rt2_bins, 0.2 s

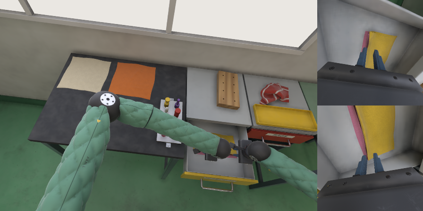R 631 -427 794, 26 0 -97, 97 1 26, 20. L 628 -260 791, 26 1 -96, 96 0 26, 20. Base. Camera 318 33 1709, 51 -2 -86, 9 -99 7

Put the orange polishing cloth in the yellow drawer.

0 129 128 145 128 141 128 209 129 128 145 128 141 128 209 128 128 128
